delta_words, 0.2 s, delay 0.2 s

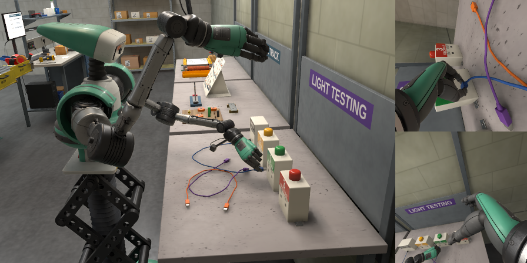R 108 142 933, 36 57 74, 93 -16 -32, 96, tips 15 -12 123, 21 106 124, 4 106 125, -13 107 122, -28 104 102. L 222 673 1295, 67 74 0, -7 6 100, 4, tips 15 -33 124, 16 -58 125, 6 -45 63, -10 -43 56, -22 -42 51. Base. Camera 733, -1 36 93, 100 4 0

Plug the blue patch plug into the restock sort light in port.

R right 0 L right 5 down 3 near 2 tipleft 1 close 4t502485495i503513495m500500500r500500500l501501501 B500500500
